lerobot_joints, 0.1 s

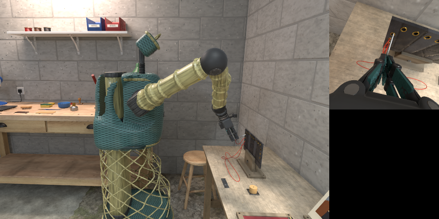R joints 127 35 43 130 -115 -54 -80, 663 -125 857, 48 0 -88, 0 -100 -1, 3. Torso joints 545. Base. Camera 265 -1426 1326, -4 98 -22, 100 4 0
{"j1.pos": 127.1, "j2.pos": 35.4, "j3.pos": 42.5, "j4.pos": 129.7, "j5.pos": -115.1, "j6.pos": -53.5, "j7.pos": -79.8, "grip.pos": 2, "t1.pos": 545.1, "forward.pos": 0.0, "left.pos": 0.0, "turn_left.pos": 0.0}

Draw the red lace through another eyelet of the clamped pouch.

{"j1.pos": 128.7, "j2.pos": 34.9, "j3.pos": 43.4, "j4.pos": 124.1, "j5.pos": -95.2, "j6.pos": -52.0, "j7.pos": -95.5, "grip.pos": 0, "t1.pos": 545.8, "forward.pos": 0.0, "left.pos": 0.0, "turn_left.pos": 0.0}
